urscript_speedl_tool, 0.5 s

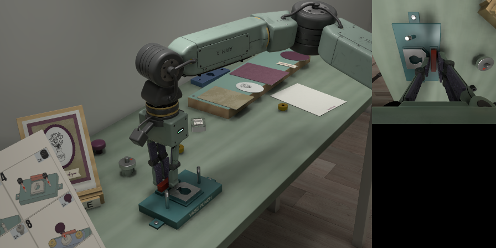R -64 611 889, 0 100 0, -78 0 62, 19. Base. Camera 660, -2 48 88, 100 4 0

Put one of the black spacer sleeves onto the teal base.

speedl(in_tool([-0.020, 0.017, -0.092, -0.04, 0.00, 0.08]), a=5)
rq_move(179)
set_base([0.000, 0.000, 0.000])
